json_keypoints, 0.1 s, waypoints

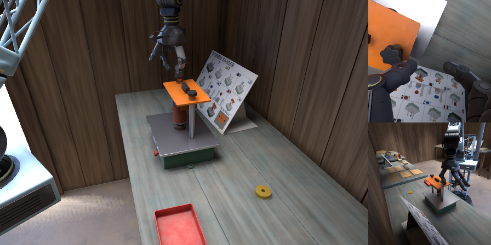R 789 118 296, 1 -1 -100, 16 99 -1, 45, tips 0 -34 176, 30 125 157, 0 34 178, -30 125 157. Camera 56 -635 663, 62 59 -52, 68 -73 -1
{"arm": {"points": [788.2, 118.4, 416.2, 784.0, 85.4, 296.4, 794.2, 149.9, 296.0], "thumb": [0.0, -34.3, 175.6], "index": [30.3, 124.8, 156.9], "middle": [0.0, 34.2, 178.0], "ring": [-30.3, 124.8, 156.9]}}

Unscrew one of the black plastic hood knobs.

{"arm": {"points": [794.6, 111.2, 415.8, 790.0, 78.4, 295.9, 800.7, 143.1, 295.8], "thumb": [0.0, -33.6, 175.3], "index": [30.3, 124.6, 156.1], "middle": [0.0, 34.7, 178.8], "ring": [-30.3, 124.6, 156.1]}}
